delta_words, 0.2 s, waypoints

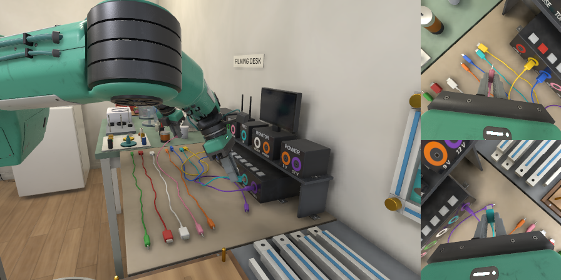R 68 291 620, 41 90 -12, -29 1 -96, 17. L -142 294 1037, 23 91 35, 84 0 -55, 12. Camera 400, 0 29 96, 100 -1 0

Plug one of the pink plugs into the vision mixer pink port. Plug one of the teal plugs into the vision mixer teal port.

R left 4 down 3 away 11 ccw 9 close 17 L right 22 down 3 near 36 cw 9 close 12
